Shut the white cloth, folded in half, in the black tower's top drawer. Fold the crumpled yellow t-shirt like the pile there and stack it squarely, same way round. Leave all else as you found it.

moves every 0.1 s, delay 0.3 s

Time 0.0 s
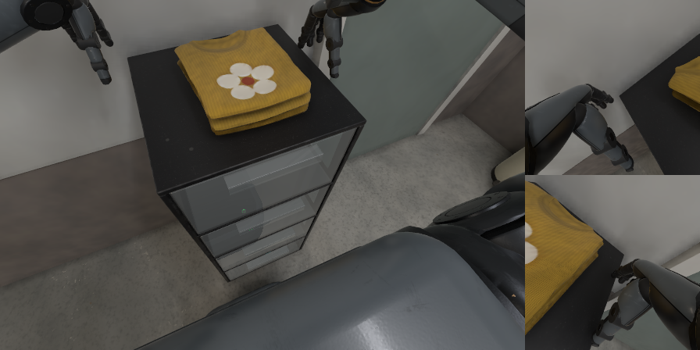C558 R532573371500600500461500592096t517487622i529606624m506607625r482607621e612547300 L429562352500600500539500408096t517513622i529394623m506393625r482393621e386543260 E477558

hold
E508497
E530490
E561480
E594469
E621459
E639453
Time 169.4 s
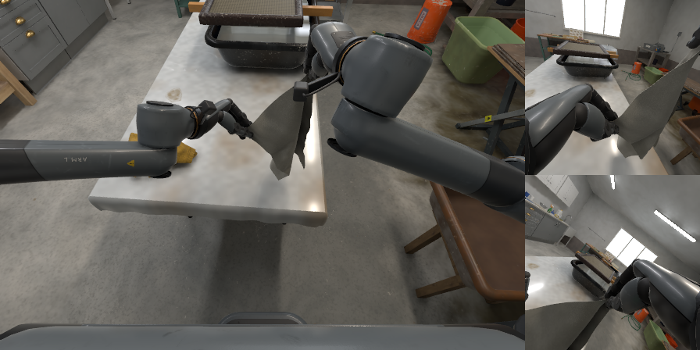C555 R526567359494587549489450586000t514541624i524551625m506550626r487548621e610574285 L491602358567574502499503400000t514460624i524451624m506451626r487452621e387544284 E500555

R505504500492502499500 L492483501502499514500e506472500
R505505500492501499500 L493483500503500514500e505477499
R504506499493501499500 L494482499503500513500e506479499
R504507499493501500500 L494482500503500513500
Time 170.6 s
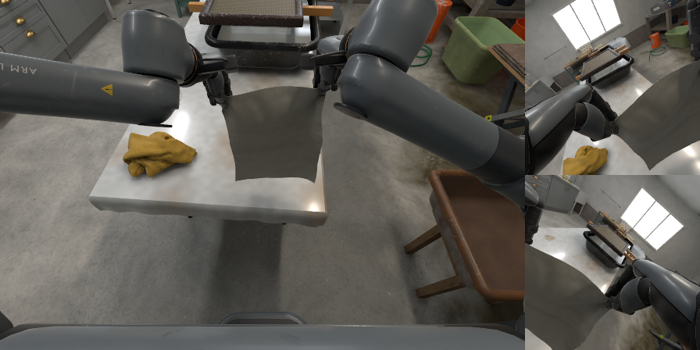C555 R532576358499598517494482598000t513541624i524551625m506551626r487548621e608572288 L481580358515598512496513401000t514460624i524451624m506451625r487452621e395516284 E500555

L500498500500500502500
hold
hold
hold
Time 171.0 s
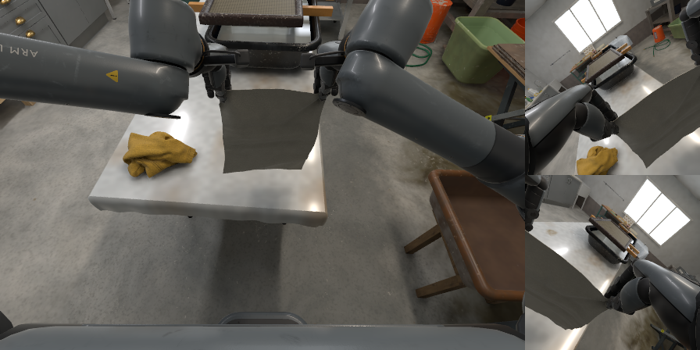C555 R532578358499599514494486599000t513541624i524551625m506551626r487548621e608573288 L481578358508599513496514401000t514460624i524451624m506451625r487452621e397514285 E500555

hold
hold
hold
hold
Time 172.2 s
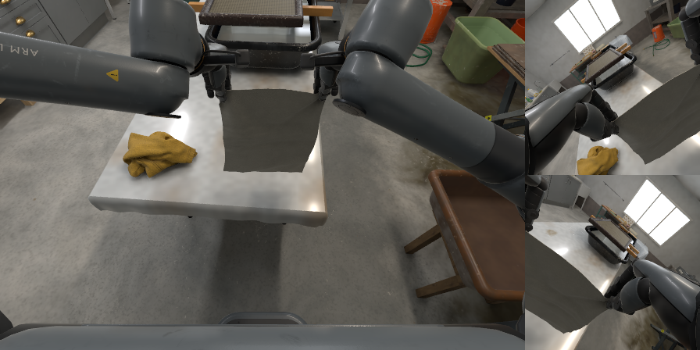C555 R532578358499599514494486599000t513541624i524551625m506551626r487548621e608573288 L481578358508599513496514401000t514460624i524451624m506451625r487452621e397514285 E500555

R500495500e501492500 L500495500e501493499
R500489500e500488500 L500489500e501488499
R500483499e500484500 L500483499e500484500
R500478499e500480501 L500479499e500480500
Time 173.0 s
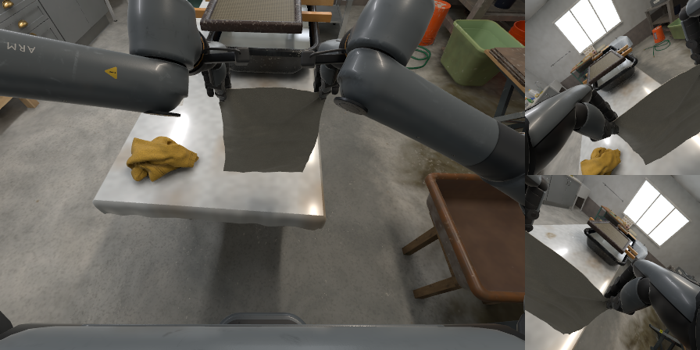C555 R532577358499599514494486599000t513541624i524551625m506551626r487548621e608571289 L481576358508599513496514401000t514460624i524451624m506451625r487452621e397513285 E500555

R500480500e500480500 L500480500e500480500
R500481499e500480500 L500481500e500480500
R500481499e500481500 L500480499e500481500
R500481500e500481500 L500481499e500481500
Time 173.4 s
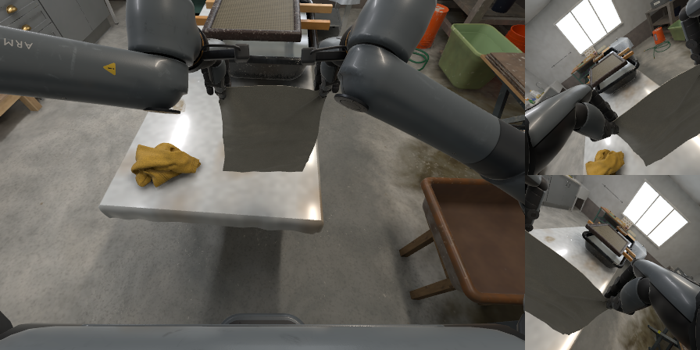C555 R532576358499599514494486599000t513541624i524551625m506551626r487548621e608571289 L481576358508599513496514401000t514460624i524451624m506451625r487452621e397513284 E500555

R500481500e500481500 L500481500e500481500
R500481500e500481500 L500481500e500481500
R501481500e500481500 L500480500e500481500
R501481500e500481500 L500481500e500481500
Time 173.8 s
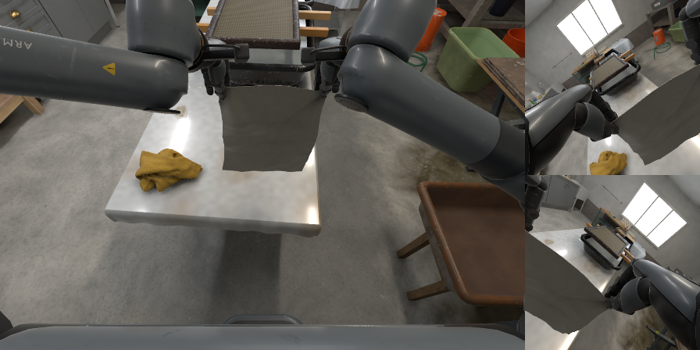C555 R532576358499599514494486599000t513541624i524551625m506551626r487548621e608571289 L481576358508599513496514401000t514460624i524451624m506451625r487452621e397513285 E500555

R500482500e500482500 L500482500e500481500
R500482500e499482500 L500482500e500482500
R500482500e500481500 L500482500e500482500
R500484499e500482499 L499484500e500483501
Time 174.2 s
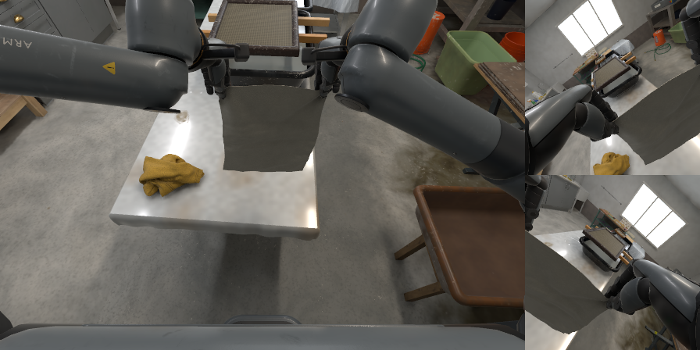C555 R532576358499599514494486599000t513541624i524551625m506551626r487548621e608571289 L481576358508599513496514401000t514460624i524451624m506451625r487452621e397513285 E500555

R500489499e500485498 L500489499e500485502
hold
L500500500
hold
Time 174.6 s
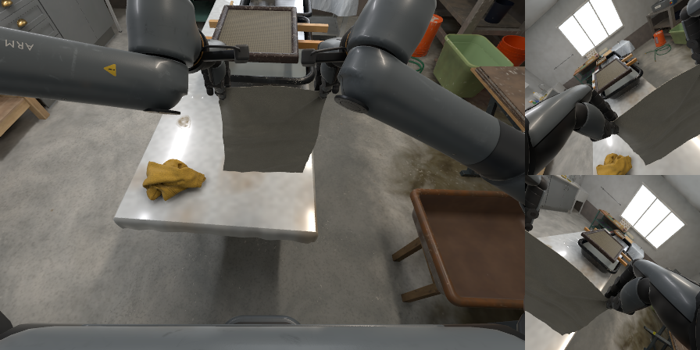C555 R532578358499599514494486599000t513541624i524551625m506551626r487548621e608572288 L481577358508599513496514401000t514460624i524451624m506451625r487452621e397514285 E500555

hold
hold
hold
B501500503
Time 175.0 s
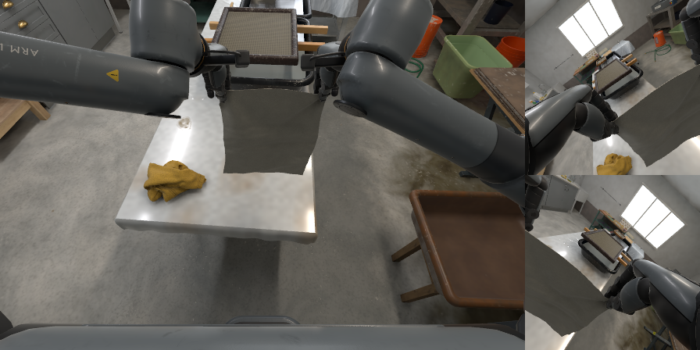C555 R532578358499599514494486599000t513541624i524551625m506551626r487548621e608572288 L481578358508599513496514401000t514460624i524451624m506451625r487452621e397514285 E500555

R500499500 B502500508
B503500516
B505500524
R498500501 L498500500 B506500532
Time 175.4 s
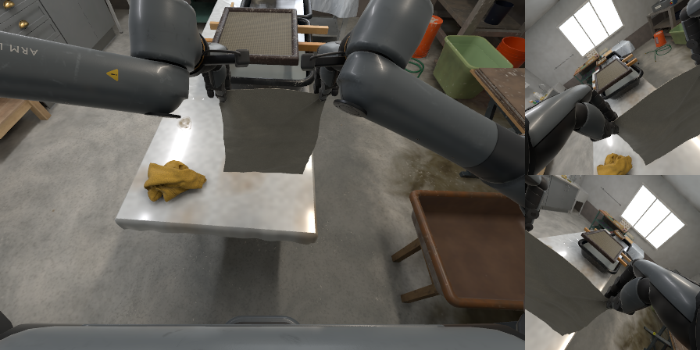C555 R532578358499599514494486599000t513541624i524551625m506551626r487548621e608572288 L481577358508599513496514401000t514460624i524451624m506451625r487452621e397514285 E500555

B507500538
R498500500 L498500500 B509500544
B511500549
B512501555
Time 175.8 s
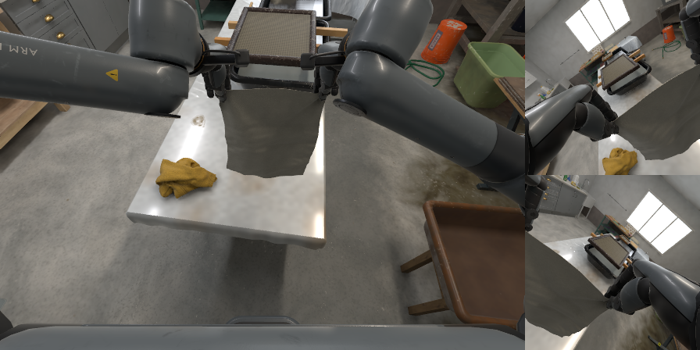C555 R532578358499599514494486599000t513541624i524551625m506551626r487548621e608572288 L481578358508599513496514401000t514460624i524451624m506451625r487452621e397514285 E500555

B512501560
L498500500 B513501565
R498499499 B515501569
B516501574
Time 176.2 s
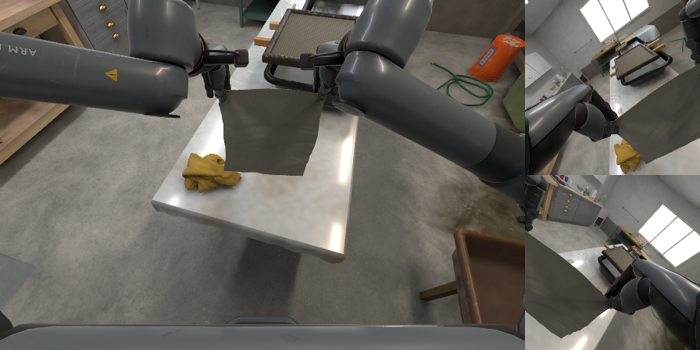C555 R532578358499599514494486599000t513541624i524550625m506551626r487548621e607572288 L481578358508599513496514401000t514460624i524451624m506451625r487452621e397514285 E500555

B516501577
B516501579
B517501582
R499499500 B518502584
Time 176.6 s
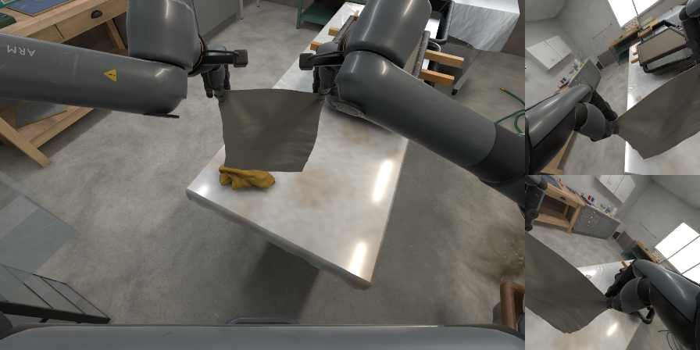C555 R532578358499599514494486599000t513541624i524550625m506551626r487548621e608572288 L481578358508599513496514401000t514460624i524451624m506451625r487452621e397514284 E500555

B518502585
B517502584
B517502582
B517502582
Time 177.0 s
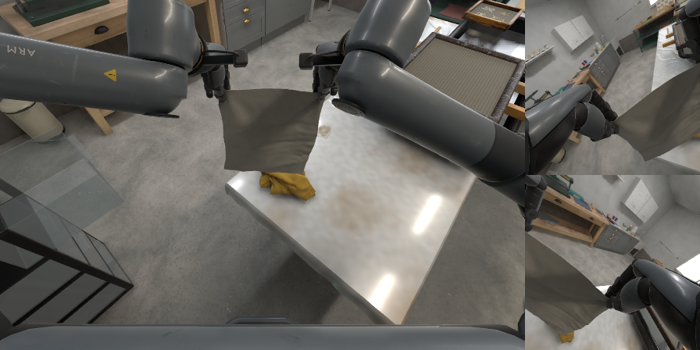C555 R532578358499599514494486599000t513541624i524550625m506551626r487548621e607572289 L481578358508599513496514401000t514460624i524451624m506451625r487452621e397514285 E500555

B517502580
B517502578
B516502575
B515501571
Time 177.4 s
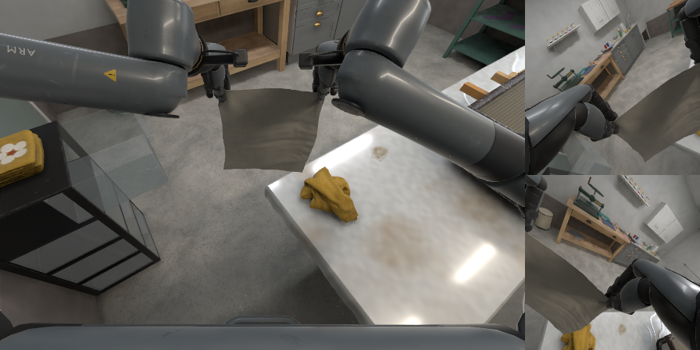C555 R532578358499599514494486599000t514541624i524550625m506551626r487548621e607572289 L481578358508599513495514401000t514460624i524451624m506451625r487452621e397514285 E500555

B514501567
R501499498 B513501564
B512501560
B512501554
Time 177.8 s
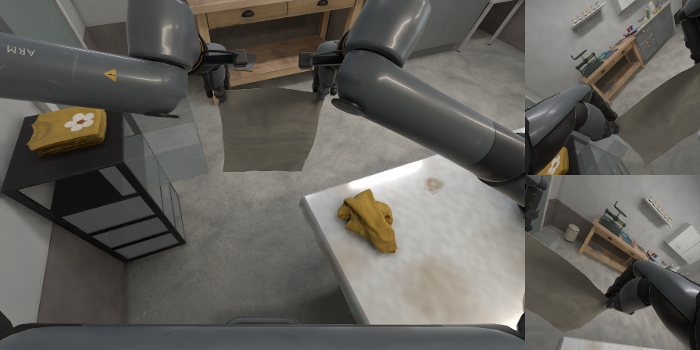C555 R532578358499599514494486599000t514541624i524549625m506551626r487548621e608572288 L481578358508599513495514401000t514460624i524451624m506451625r487452621e397514284 E500555

B510501548
L501500500 B509501542
R501500499 B507501535
L501499499 B506501528
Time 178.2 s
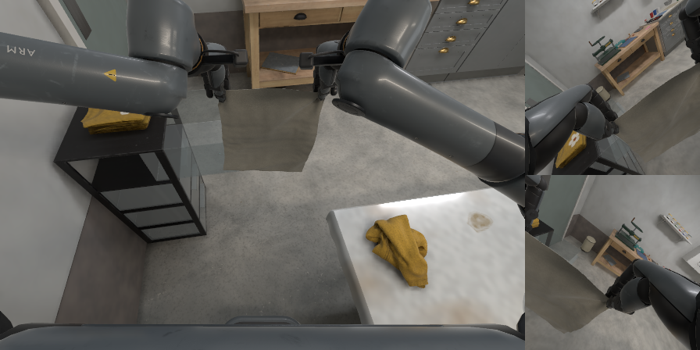C555 R532578358499599514494486599000t514542624i524549625m506551626r487548621e608572288 L481578358508599513495514401000t514460624i524451624m506451625r487452621e397514284 E500555

L501499499 B504501522
Rt508534483 B503501516
R502500500 L501500500 B502501509
B502501503
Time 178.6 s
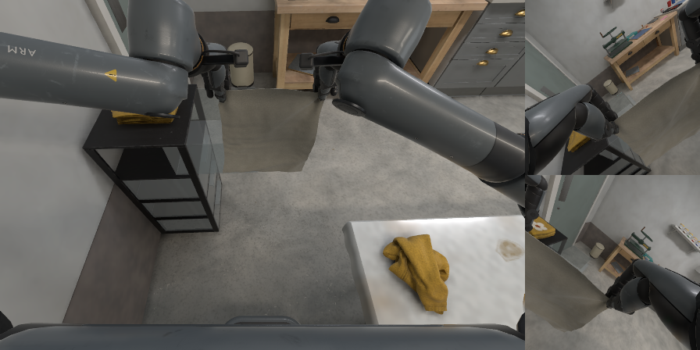C555 R532578358499599514494486599000t513542624i524549624m506551626r487548621e608572288 L481578358508599513495514401000t514460624i524451624m506451625r487452621e397514285 E500555

B507501500
B515501499
B524501498
L499502505 B532500495
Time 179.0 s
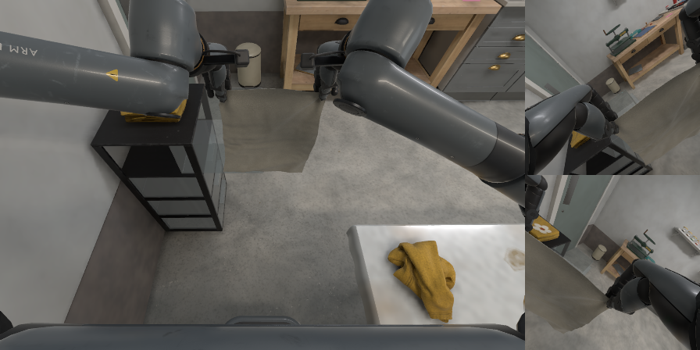C555 R532578358499599514494486599000t513542624i524548624m506552626r487548621e608572289 L481577358508599514495514401000t514460624i524451624m506451625r487452621e397514286 E500555

B539500493
B545500494
B551500495
B556499495
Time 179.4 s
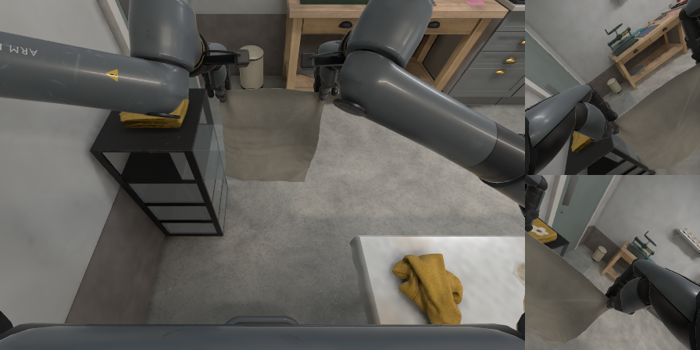C555 R532578358499599514494486599000t513542624i524548624m506552627r487548621e608572289 L481577358508599514496514401000t514460624i524451624m506451625r487452621e398514285 E500555

B560499495
Rm500485492 B562499496
B565499498
B566499498
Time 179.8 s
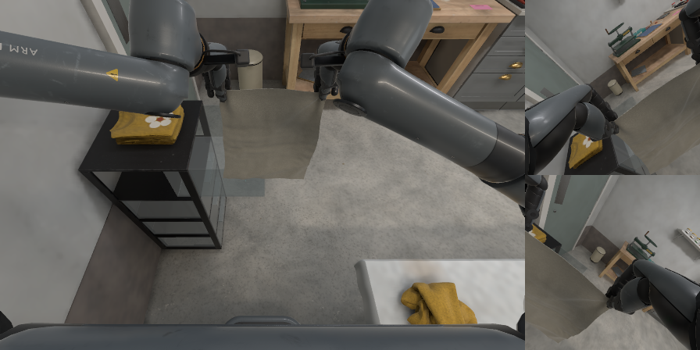C555 R532578358499599514494486599000t513542624i524548624m506552627r487548621e608572289 L481577358508599514495514401000t514460624i524451624m506451625r487452621e397514286 E500555

B566499499
B564499499
B562499500
B559499501
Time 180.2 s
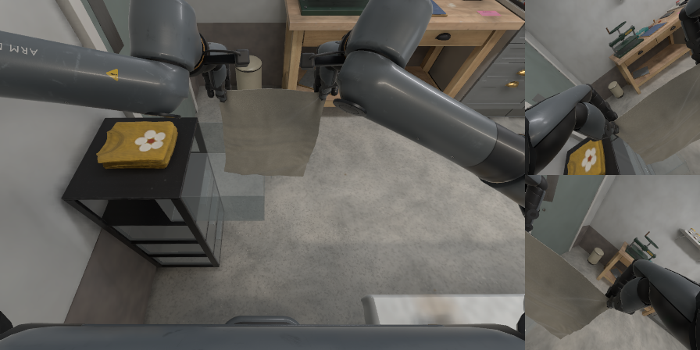C555 R532578358499599514494486599000t513542624i524548624m506552627r487548621e608572288 L481578358508599513495514401000t514460624i524451624m506451625r487452621e397514285 E500555

B555499502
B550499502
B544499502
B537499502
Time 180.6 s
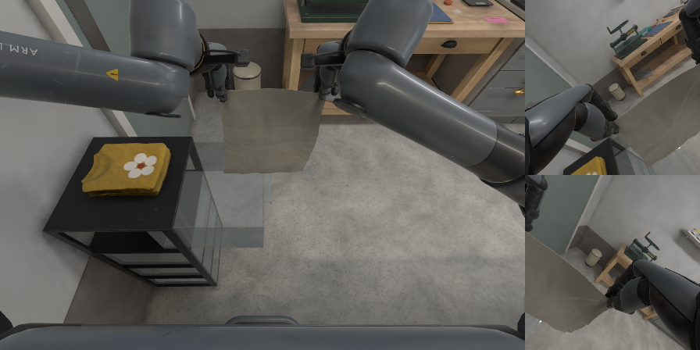C555 R532578358499599514494486599000t513542624i524548624m506552627r487548621e608572288 L481578358508599513495514401000t514460624i524451624m506451625r487452621e397514284 E500555

B530499503
R500498496 B522499503
B514499503
B506499502
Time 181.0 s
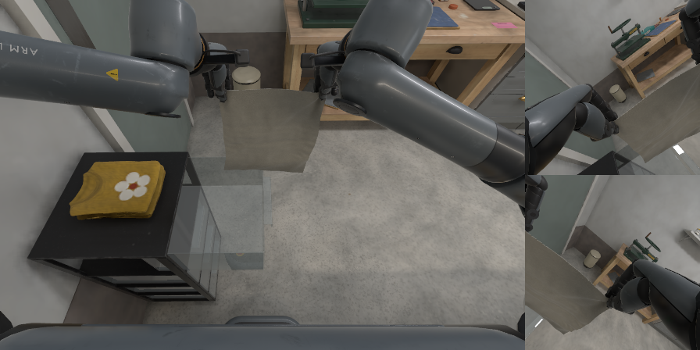C555 R532578358499599514494486599000t513542624i524548624m506552627r487548621e608572287 L481578358508599513495513401000t514460624i524451624m506451625r487452621e397514284 E500555

B501499506
B500499515
B500499527
R498500501 L498500501 B500499539
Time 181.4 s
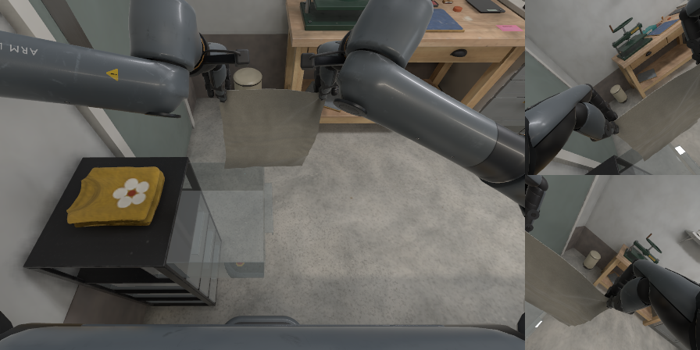C555 R532578358499599514494486599000t513542624i524548624m506552627r487548621e608572288 L481578358508599513495514401000t514460624i524451624m506451625r487452621e397514284 E500555

B500499550
L497500500 B500499559
B500499567
R499499498 L498499498 B500500572
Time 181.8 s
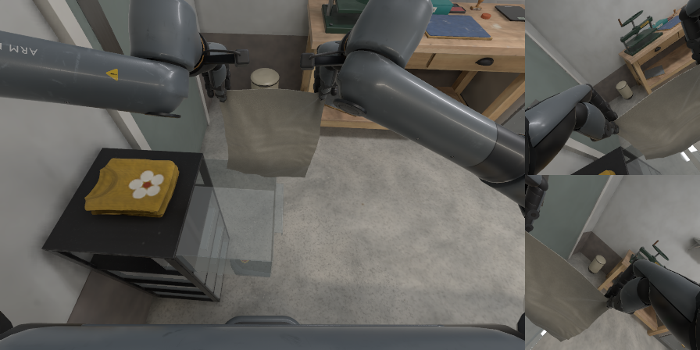C555 R532578358499599514494486599000t513542624i524548624m506552627r487548621e607572288 L481578358507599513495514401000t514460624i524451624m506451625r487452621e397514285 E500555

B500500576
B500500577
B500499577
B501499575
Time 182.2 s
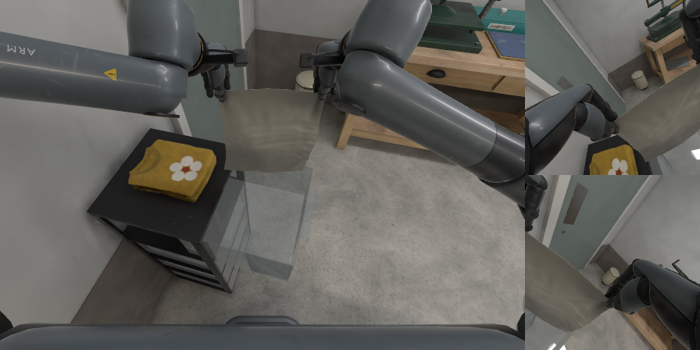C555 R532578358499599514494486599000t513542624i524548624m506552627r487548621e608572289 L481577358508599513495514401000t514460624i524451624m506451625r487452621e397514285 E500555

B501499570
B500499564
L501500499 B500499556
B501499546
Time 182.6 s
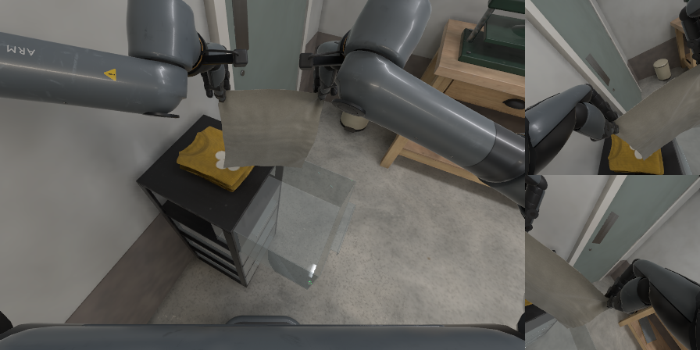C555 R532578358499599514494486599000t513542624i524548624m506552627r487548621e608572288 L481578358508599513495514401000t514460624i524451624m506451625r487452621e397514284 E500555

B501499535
B501499525
R503500500 L502500500 B500499513
L503499500
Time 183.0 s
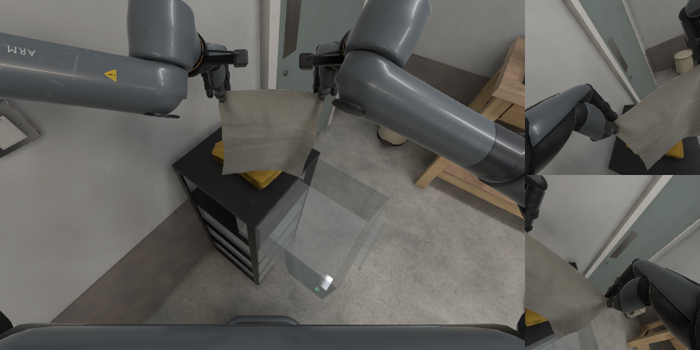C555 R532578358499599514494486599000t513542624i524548624m506552627r487548621e608572289 L481578358508599513496514401000t514460624i524451624m506451625r487452621e397514285 E500555

R502500499 L502499500
hold
hold
hold
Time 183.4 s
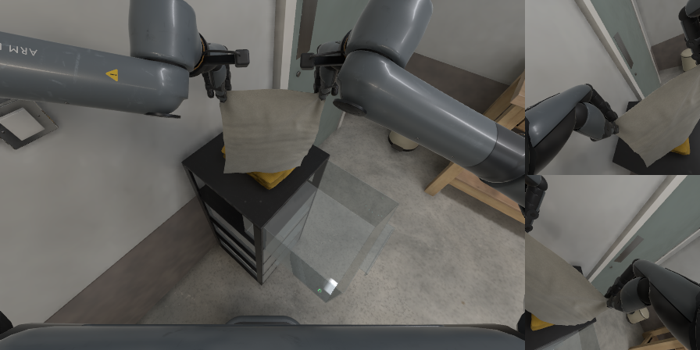C555 R532578358499599514495486599000t513542624i524548624m506552627r487548621e608572288 L481577358508599513495514401000t514460624i524451624m506451625r487452621e398514285 E500555

hold
hold
hold
hold
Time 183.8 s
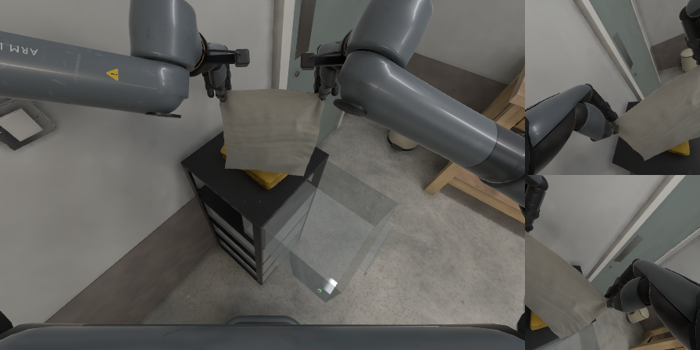C555 R532578358499599514494486599000t513542624i524548624m506552627r487548621e608572288 L481578358508599513496514401000t514460624i524451624m506451625r487452621e398514285 E500555

hold
hold
hold
hold
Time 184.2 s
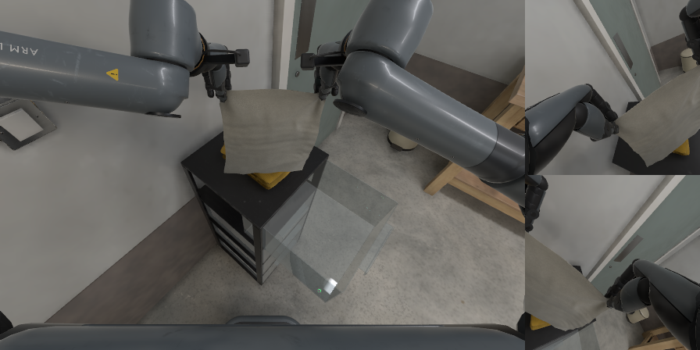C555 R532578358499599514495486599000t513542624i524548624m506552627r487548621e608572288 L481578358508599513495514401000t514460624i524451624m506451625r487452621e397514285 E500555

hold
hold
hold
hold
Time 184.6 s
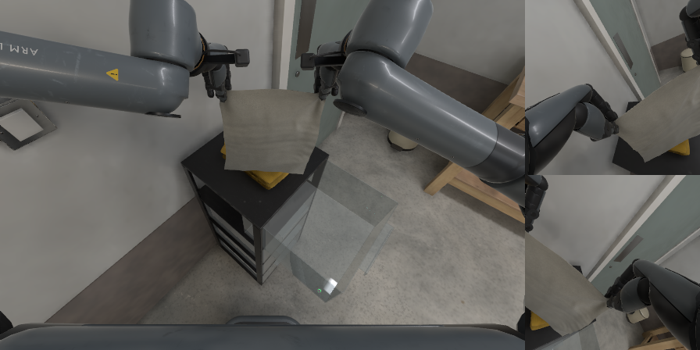C555 R532578358499599514495486599000t513542624i524548624m506552627r487548621e608572288 L481578358508599513496514401000t514460624i524451624m506451625r487452621e397514285 E500555

hold
hold
hold
hold
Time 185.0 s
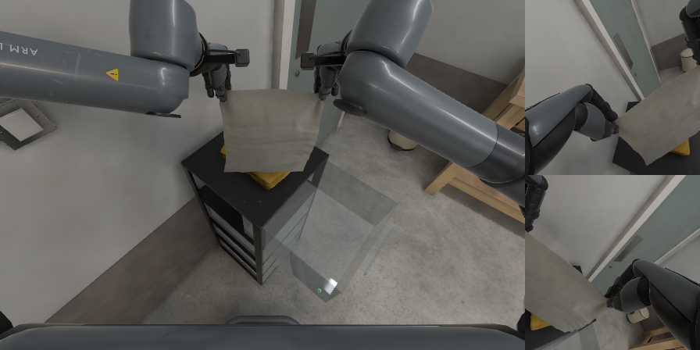C555 R532578358499599514494486599000t513542624i524548624m506552627r487548621e608572288 L481578358508599513496514401000t514460624i524451624m506451625r487452621e397514285 E500555

hold
hold
hold
hold
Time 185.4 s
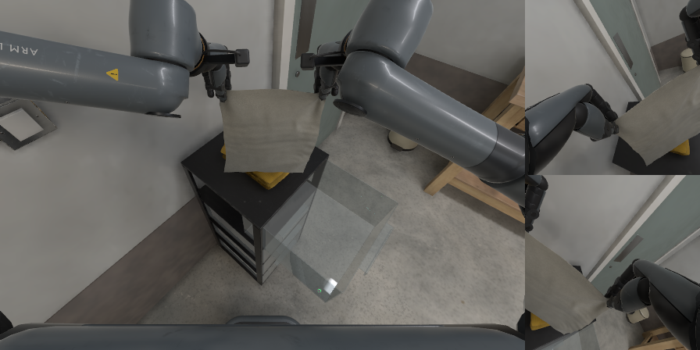C555 R532578358499599514494486599000t513542624i524548624m506552627r487548621e608572288 L481578358508599513496514401000t514460624i524451624m506451625r487452621e397514285 E500555

hold
hold
hold
hold
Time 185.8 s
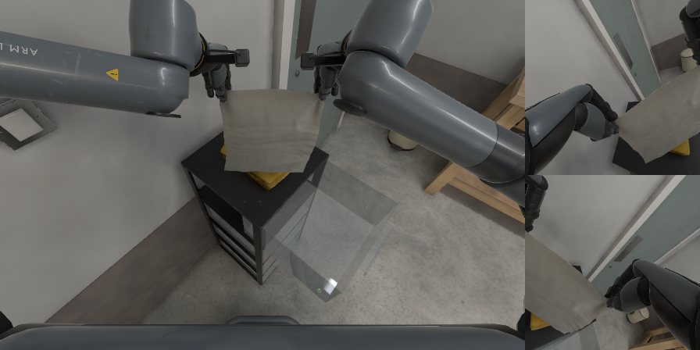C555 R532578358499599514494486599000t513542624i524548624m506552627r487548621e608572288 L481578358508599513496514401000t514460624i524451624m506451625r487452621e397514285 E500555

hold
hold
hold
hold
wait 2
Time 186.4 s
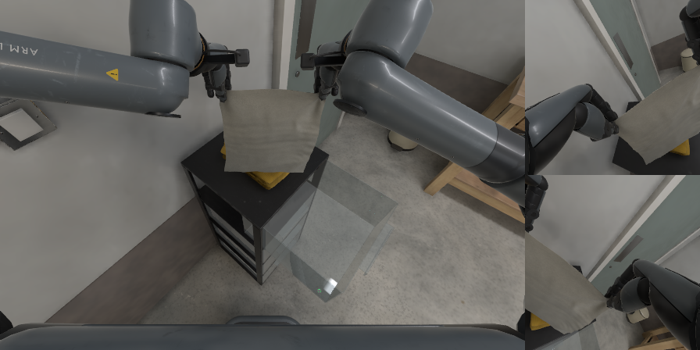C555 R532578358499599514495486599000t513542624i524548624m506552627r487548621e608572288 L481578358508599513496514401000t514460624i524451624m506451625r487452621e397514285 E500555

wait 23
L501500499
R503500501500498500500 L503500497500498500500
R507500502499496500500 L507500494499497501500
R512500503498494500500 L511500492498495502500
R515500504498492499500 L515500489498493502500
R517500505498490499500 L518501487498492502500
R518500505498489500500 L520501486498491503500
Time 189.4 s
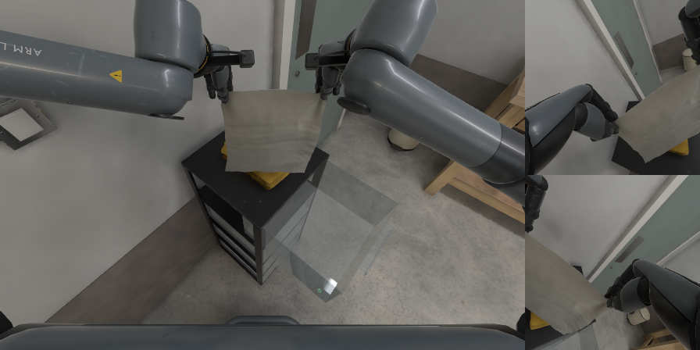C555 R534578359499599513492487599000t513542624i524548624m506552627r487548621e609572287 L483578357507599513498513401000t514460624i524451624m506451625r487452621e399513286 E500555

R517500505498489500500 L520501485497490503500
R516501505498489499500 L520502485497490503500e529489514
R515502505497489499500 L520502485498491502500e528490512
R515502504497489499500 L519503486498492501500e526493511
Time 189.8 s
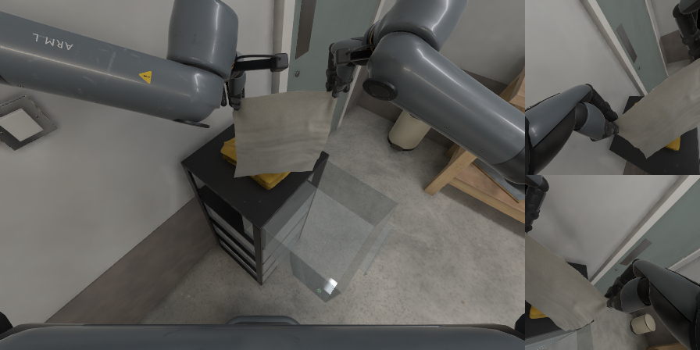C555 R541578361498600509476490596000t513542624i524548624m506552626r487548621e614570281 L491578351502600510511509401000t514460624i524451624m506451625r487452621e410510294 E500555

R514502504498490499500 L519503486497492500500
R513503504498490499500 L520503486497492499500
R512504503498490499500 L520504486498493499500
R512505503498490498500 L520505486498493500500
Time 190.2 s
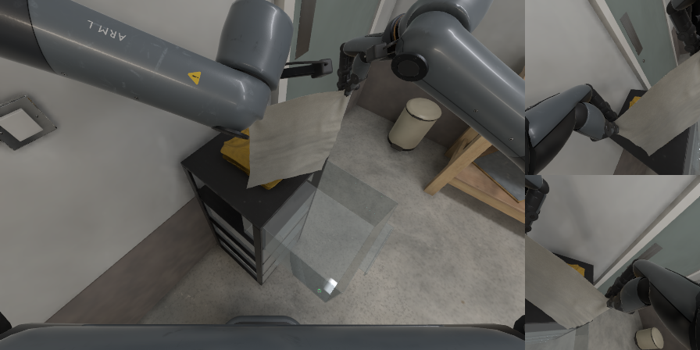C555 R547579363498600505460495591000t513543624i524548624m506552626r487548621e617569278 L500579345499600506524506403000t514460624i524451624m506451625r487452621e422507299 E500555

R512506504498490498500 L520506486497493500500
R510506504498490499500 L520506487497493499500
R509507504498490498500 L519507488497492499500
R508508504497490497500 L518508488497492498500e524501504
